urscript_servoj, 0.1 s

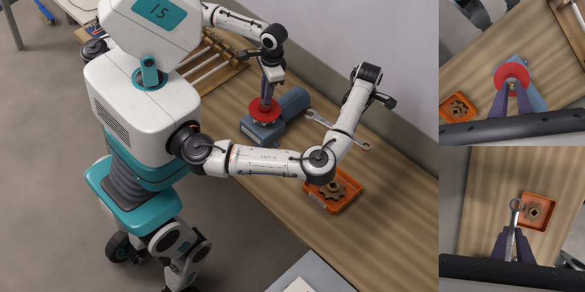R joints 105 56 -90 77 -84 104 -77, 510 -398 185, 0 0 -100, -99 -16 0, 19. L joints 103 -12 -83 65 100 -99 -128, 422 -126 185, 0 0 -100, 44 90 0, 18. Torso joints 358. Base. Camera -497 -899 1495, 41 44 -80, 75 -66 2
servoj([1.8325, 0.9817, -1.5777, 1.3500, -1.4698, 1.8079, -1.3466]) # right
rq_move(218) # right
servoj([1.8014, -0.2012, -1.4560, 1.1312, 1.7508, -1.7253, -2.2334]) # left
rq_move(219) # left
set_torso([0.358])
set_base([0.000, 0.000, 0.0000])

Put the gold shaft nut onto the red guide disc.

servoj([1.8334, 0.9823, -1.5766, 1.3494, -1.4679, 1.8091, -1.3472]) # right
rq_move(254) # right
servoj([1.8004, -0.1993, -1.4576, 1.1342, 1.7502, -1.7244, -2.2253]) # left
rq_move(189) # left
set_base([0.000, 0.000, -0.0003])
